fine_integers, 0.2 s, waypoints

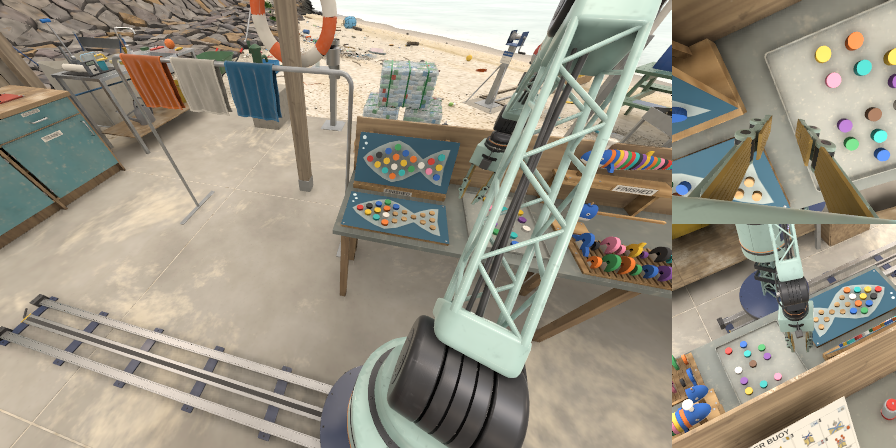R 488 -734 90, 0 2 -100, -95 -32 -1, 46. Base. Camera 51 173 772, 60 -32 -73, -46 -89 0
48807,-73388,9022,-25385,18202,167,4605,0,0,0

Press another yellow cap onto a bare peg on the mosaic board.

47991,-78830,9022,-25492,18312,14,4605,-7,2,-1
